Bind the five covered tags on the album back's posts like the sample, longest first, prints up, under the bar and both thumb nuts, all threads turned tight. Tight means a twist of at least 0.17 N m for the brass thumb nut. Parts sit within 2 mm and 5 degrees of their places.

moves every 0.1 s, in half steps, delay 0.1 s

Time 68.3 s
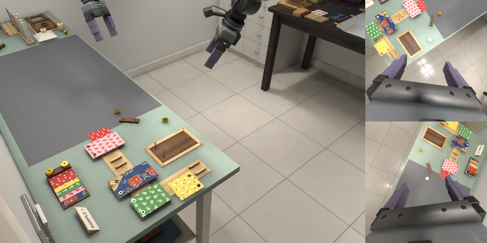C540 R427628529534587465468476408094e382525612 L520629486452588504511501599094e580502457

hold
B500502500
B502508500
B503516500
B505524500
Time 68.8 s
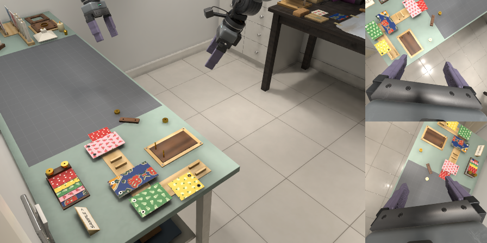C540 R428628527534588465468476408094e383525611 L521629485452588504511501599094e581502456

B506531500
B507538500
B509545500
B510550500
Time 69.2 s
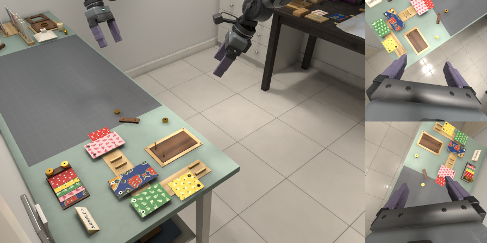C540 R435628514534587465468476408094e389525599 L527629471452588504511501599094e587502444

B511555500
B512560500
B512563500
B513566500
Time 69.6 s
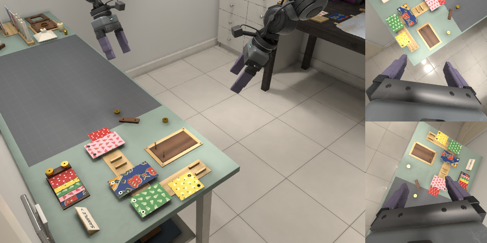C540 R444628494534587465468476408094e400525577 L537629451452588504511501599094e598502422

B513567500
B514569500
B514569500
B513568500
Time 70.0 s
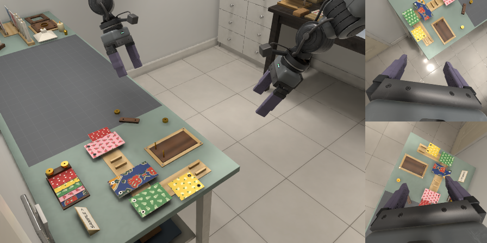C540 R457628467534587465468476408094e413525550 L550629424452588504511501599094e611502394

B513566500
B512563500
B512559500
B511555500
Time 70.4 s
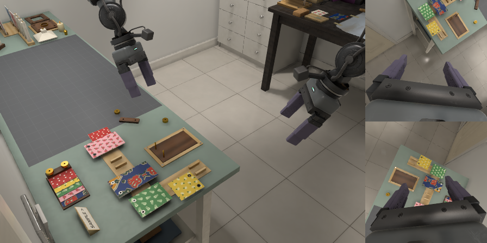C540 R471628440534587465468476408094e426525523 L563629397452588504511501599094e624502367

B510550500
B509544500
B507538500
B506531500
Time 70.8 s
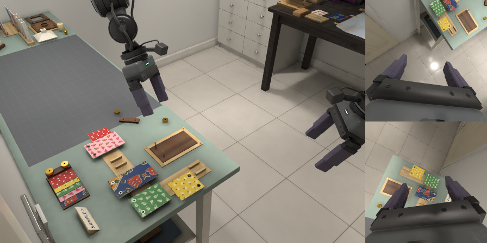C540 R482628417534587465468476408094e436525502 L574629374452588504511501599094e634502347

B505524500
B503516500
B501508500
hold
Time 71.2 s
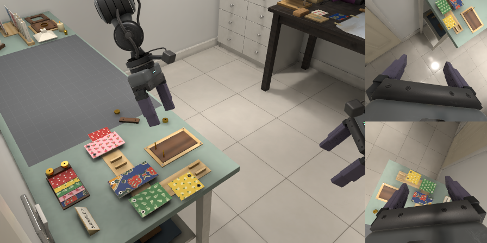C540 R486628408534587465468476408094e441525492 L579629366452588504511501599094e639502337

hold
hold
hold
hold
R490508499502514498500
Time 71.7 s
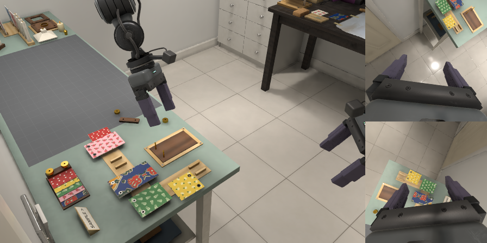C540 R486628409534587465468476408094e441525491 L579629366452588504511501599094e639502336

R478516499503532496500
R466526499503552494500
R456534498505568495500
R448540497503580492500
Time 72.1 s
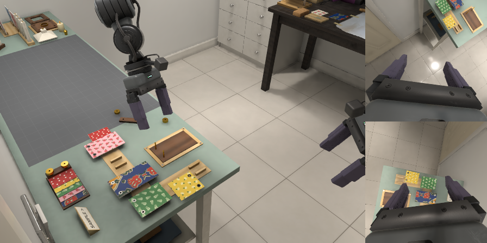C540 R480632408525587458442479421094e442528495 L579629366452588504511501599094e639502336

R442542498501586490500
R439544500502588488500
R440542498499588490500
R439540502497590490500
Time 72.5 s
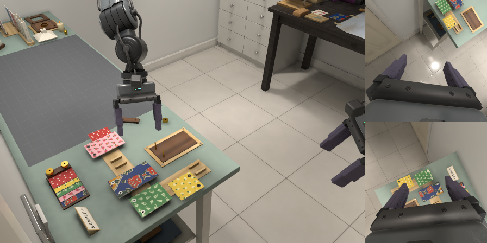C540 R467641408502587451405487473094e445539502 L579629366452588504511501599094e639502336

R439540504495590491500
R439538504493590493500
R443536502491588493500
R449532503491578495500
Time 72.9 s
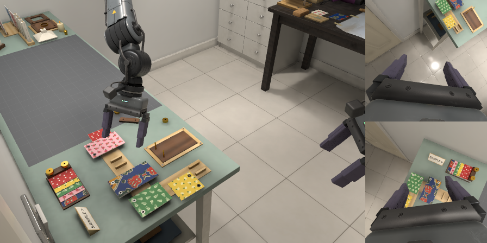C540 R455649408478586455406493532094e450550504 L579629366452588504511501599094e639502336

R455528506492568497500
R467520504494550497500
R480512501496532499500
R490506501498516500500
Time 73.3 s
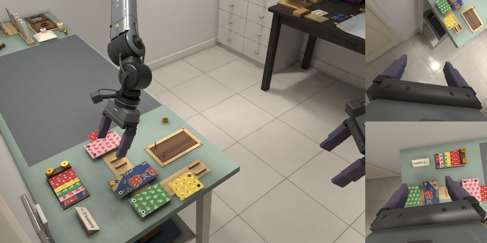C540 R445656409460585466436500577094e457558502 L579629366452588504511501599094e639502336

R498502500500504500500
hold
hold
R500502500 L500502500
R500512500e496508497 L500512500e500512500
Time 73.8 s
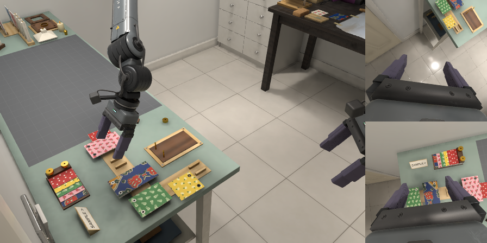C540 R444656410458585468439500579094e458560501 L579629366452588504511501599094e639502336

R502524500e496522497 L500526500e498526500
R502536500e498536500 L500538500e500538500
R500546500e500542498 L500546500e506548503
R498554500e503546496 L500552500e509554505
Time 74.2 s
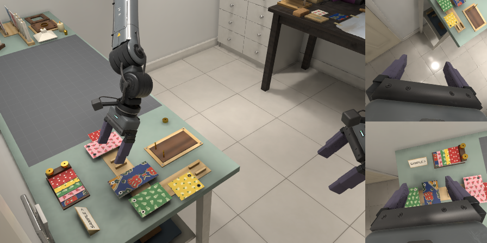C540 R445663410458585468439500579094e458564501 L579636366452588504511501599094e640507337

R500550500e503544496 L500550500e506552503
R500540500e500540500 L500540500e498540500
R498536500e500540502 L500538500e498538498
R498538502e500540502 L500540500e500540500
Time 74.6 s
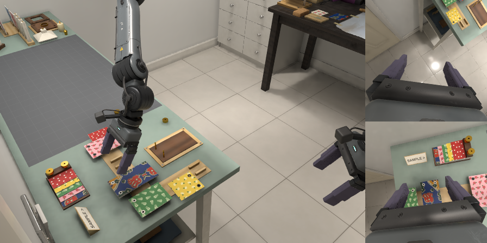C540 R445673409459585468439500579094e458574500 L579646366452588504511501599094e641518337

R500542502e500540500 L500540500e500540500
R500540500e500540500 L500538500e498538500
R500540498e500540500 L500540500e500540500
R500540500e500540500 L500540500e500540500
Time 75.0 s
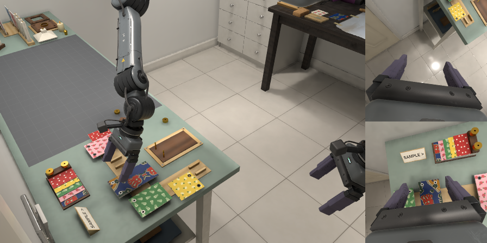C540 R444682409458585468439500579094e458583500 L579655366452588504511501599094e641527337

R502538502e498540500 L500538500e498538500
R500538500e498540502 L500538500e496538497
R500534500e497540504 L500536500e493534495
R500524500e497534504 L500524500e489522494
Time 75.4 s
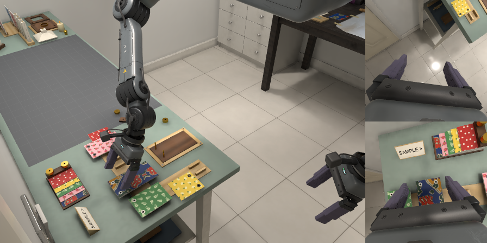C540 R444691410458585468439500579094e458592500 L579664366452588504511501599094e641536337

R500510500 L500510500e494510497
R498502498 Le498504500
hold
L500502500
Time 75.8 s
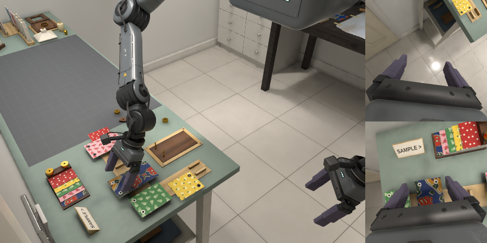C540 R444693410458585468439500579094e457596501 L579666366452588504511501599094e639539336

hold
R502502500
R500510500
R500522502
R500528502
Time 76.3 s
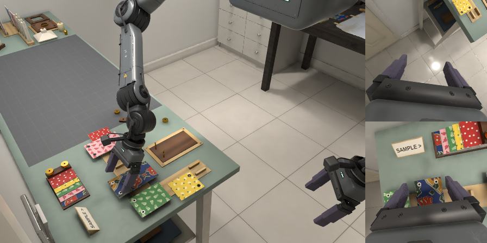C540 R444694410458585468439500579094e458596501 L579666366452588504511501599094e639539336

R499528504
R500524502
R500520500
R500512500
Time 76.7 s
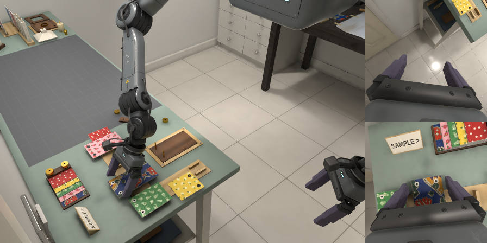C540 R444700410459585468439500579094e459598499 L579666366452588504511501599094e639539336

hold
hold
R500500500500500500479
hold
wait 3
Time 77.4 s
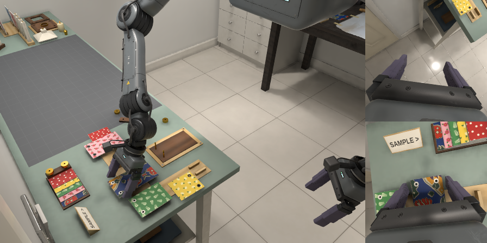C540 R444701410458585468439500579094e460598498 L579666366452588504511501599094e639539336

hold
hold
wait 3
R500484500
R502464502
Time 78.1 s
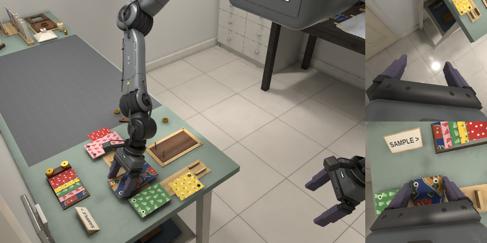C540 R444701410458585468439500579081e460598498 L579666366452588504511501599094e639539336

R507442511
R517432523
R538446548
R555468570
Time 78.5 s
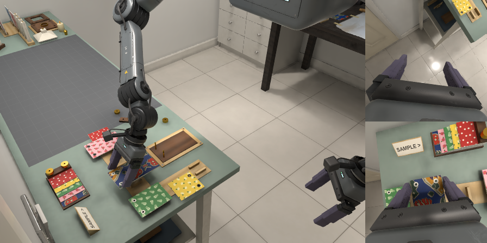C540 R446690413458585468439500579081e456595505 L579666366452588504511501599094e639539336

R568484582
R567490584
R568498582
R566504582
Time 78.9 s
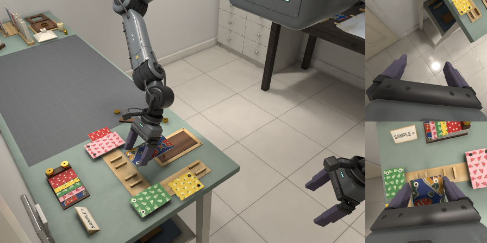C540 R460684429458585468439500579081e454591519 L579666366452588504511501599094e639539336

R566512580
R564518579
R557522570
R545526557
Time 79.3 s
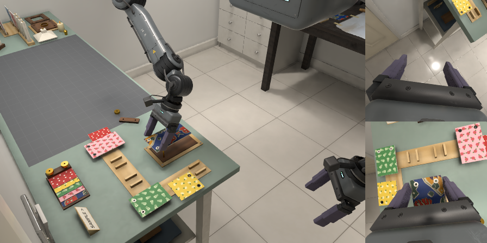C540 R474686447459585468439500579081e453588524 L579666366452588504511501599094e639539336

R526528532e513518496
R511528512e521526511
R503518505e514516512
hold
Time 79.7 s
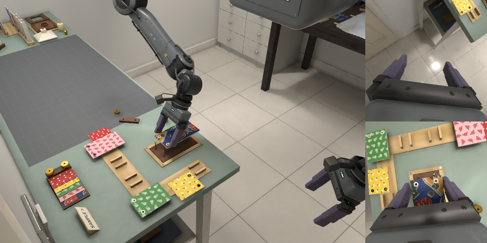C540 R481692455459585468439500579081e455591523 L579666366452588504511501599094e639539336

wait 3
R500500500
hold
hold
R491502493
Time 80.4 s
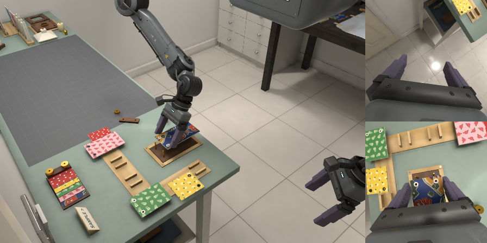C540 R481693455458585468439500579081e455591523 L579666366452588504511501599094e639539336

R482506483
R480506483500502500500
R484504488
R491504493
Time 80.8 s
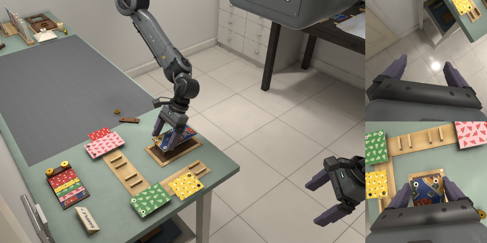C540 R478694453458585468439500580081e456592524 L579666366452588504511501599094e639539336

R497504495
hold
R500502500
R500504500
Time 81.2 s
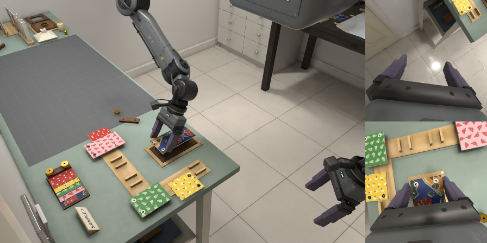C540 R477695451458585468440500580081e456592524 L579666366452588504511501599094e639539336

R500504500
R500504500
R500508500
R502518500
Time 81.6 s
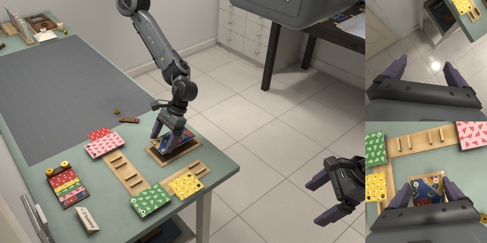C540 R476695451458585468440500580081e456592524 L579666366452588504511501599094e639539336

R502528500
R500532500
R500528500
R500516500
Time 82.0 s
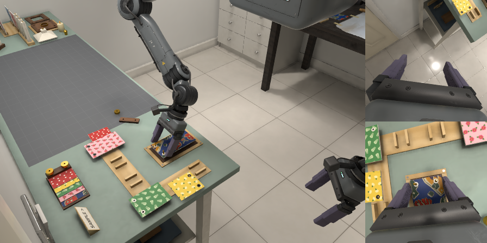C540 R477701451458585468440500580081e458595522 L579666366452588504511501599094e639539336

hold
hold
R500500500500500500513
hold
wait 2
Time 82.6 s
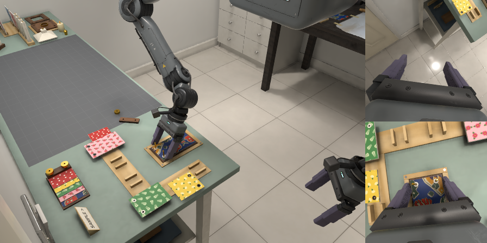C540 R477703451458585468440500580081e459596521 L579666366452588504511501599094e639539336

hold
hold
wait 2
R500484500
R498464500
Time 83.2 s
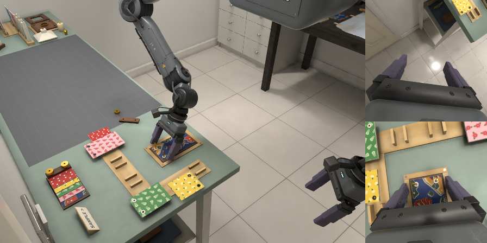C540 R477703451458585468440500580094e459596521 L579666366452588504511501599094e639539336

R494444501
R484432502
R454442500
R421460501
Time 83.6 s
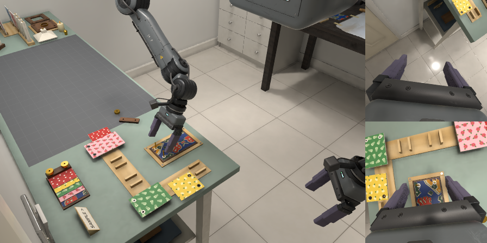C540 R475692452458585468440500580094e455590526 L579666366452588504511501599094e639539336

R405474503
R401480503
R401488501
R401496503
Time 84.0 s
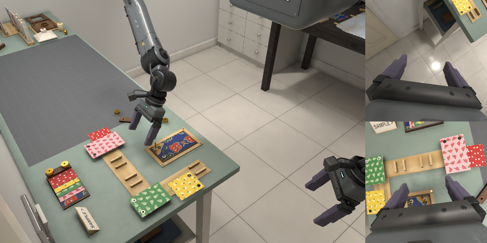C540 R456685452458585468439500580094e453582535 L579666366452588504511501599094e639539336

R399502502502498500500
R399508502
R401514501
R407518501
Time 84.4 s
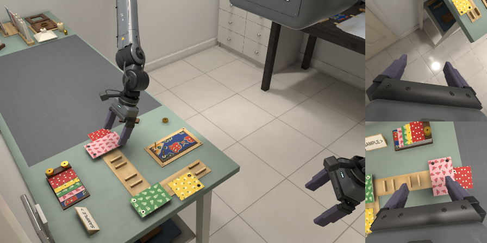C540 R434685453458585468439499579094e451577536 L579666366452588504511501599094e639539336

R421522501e491500477
R437524502
R464526501
R490526503
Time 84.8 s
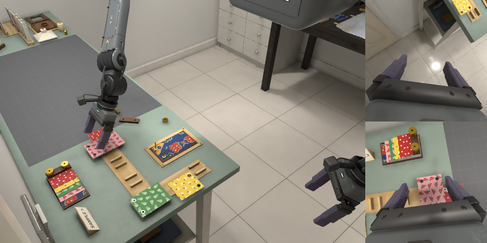C540 R416690453458585468439499579094e449578531 L579666366452588504511501599094e639539336

R502516500
hold
R498500500500500500500
hold
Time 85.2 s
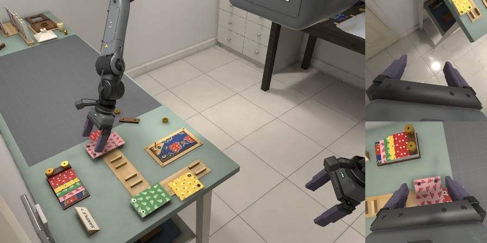C540 R415693453458585468439499579094e449579530 L579666366452588504511501599094e639539336

R500500500
hold
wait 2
R498510500
R498520500
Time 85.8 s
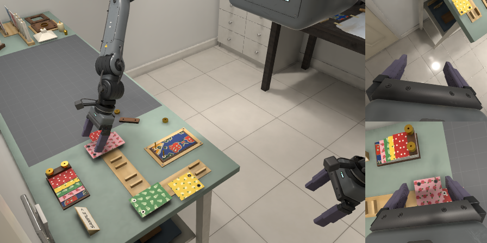C540 R415693453459585468439500579094e449579530 L579666366452588504511501599094e639539336

R500526500
R500524500
R500522500
R500516500
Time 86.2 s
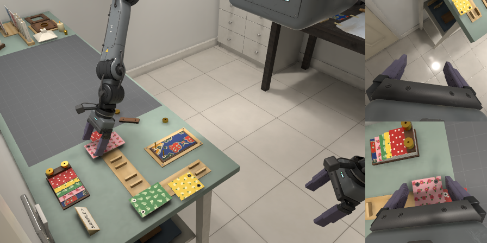C540 R414698453459585468439500579094e450582527 L579666366452588504511501599094e639539336

R500510500
hold
hold
R502500500500500500479
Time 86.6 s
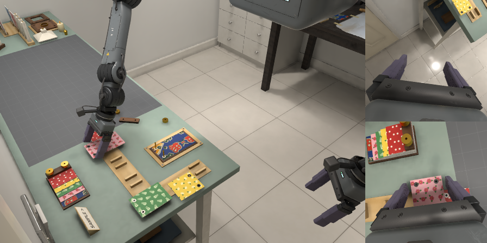C540 R414701453459585468439500579094e451584526 L579666366452588504511501599094e639539336

hold
R500500500
hold
hold
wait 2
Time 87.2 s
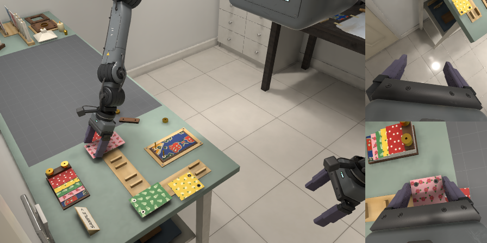C540 R414701453459585468439499579081e451584526 L579666366452588504511501599094e639539336

hold
R500484500
R502464500
R506444501
R520434499
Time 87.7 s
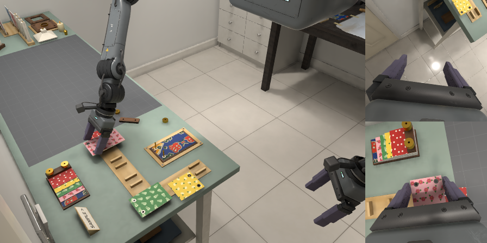C540 R415695453458585468439499579081e450582528 L579666366452588504511501599094e639539336

R555448499
R583468497
R599482497
R601486498e505502511
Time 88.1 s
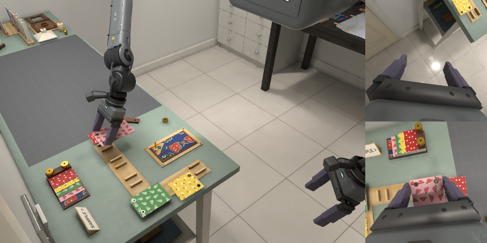C540 R428685452458585468439499579081e450576535 L579666366452588504511501599094e639539336

R601492500
R599496497
R601504498
R599512497
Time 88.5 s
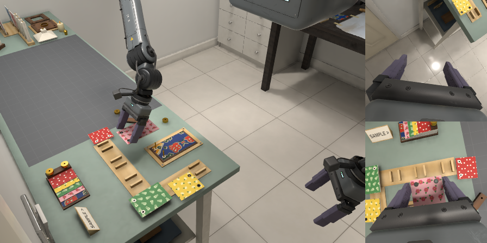C540 R450684452458585468439499579081e451579536 L579666366452588504511501599094e639539336

R597516497
R593520497
R577524498
R555530499
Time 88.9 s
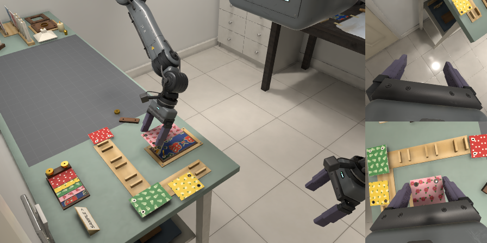C540 R469687452459585468439500579081e454586531 L579666366452588504511501599094e639539336

R528530500
R510526499
R500516498
R500506500
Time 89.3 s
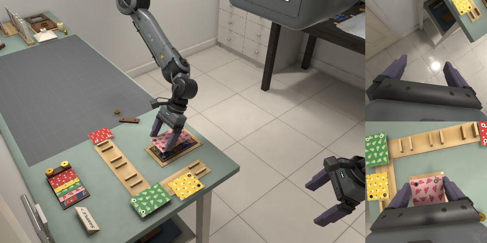C540 R477693451458585468439499579081e456592525 L579666366452588504511501599094e639539336

hold
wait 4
R498502500
R498504500
R500504500
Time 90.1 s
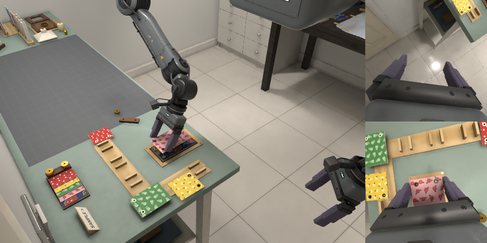C540 R476694451458585468439499579081e456592525 L579666366452588504511501599094e639539336

R500504500
R500504500
R500504500e497498492
R500504500
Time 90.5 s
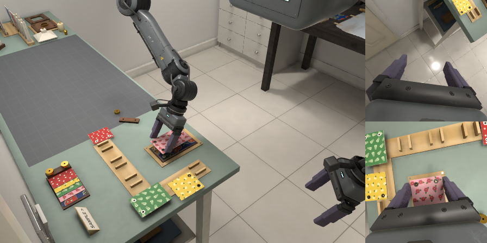C540 R477695451459585468439500579081e456593525 L579666366452588504511501599094e639539336

R500508500
R500516500
R500524500
R500528500
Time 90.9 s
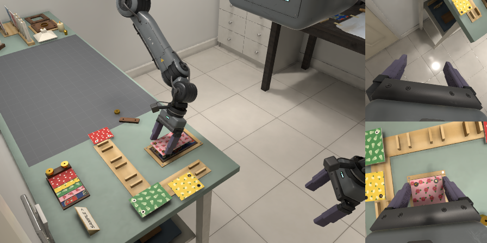C540 R476698451458585468439499579081e457593523 L579666366452588504511501599094e639539336

R502526500
R502514500
hold
hold
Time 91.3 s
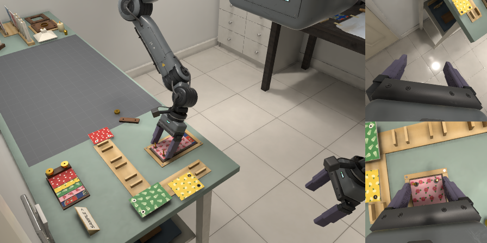C540 R477702451458585468439500579081e458595522 L579666366452588504511501599094e639539336

R500500500500500500513
hold
hold
hold
hold
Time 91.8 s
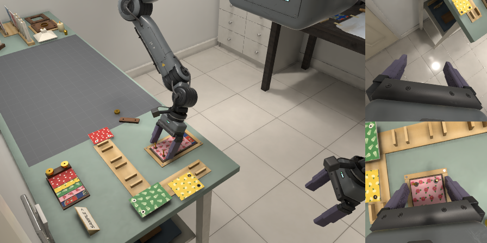C540 R477702451458585468439500579094e458595522 L579666366452588504511501599094e639539336

hold
R500482500
R498460498
R493440489
R492430471
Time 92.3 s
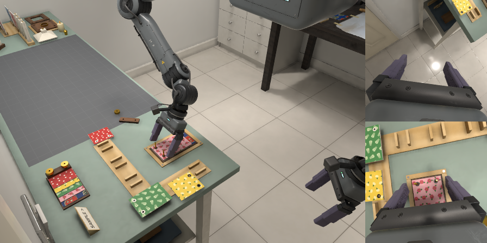C540 R477699451459585468439500579094e457593523 L579666366452588504511501599094e639539336

R486444438
R480466406
R478480394
R478486392
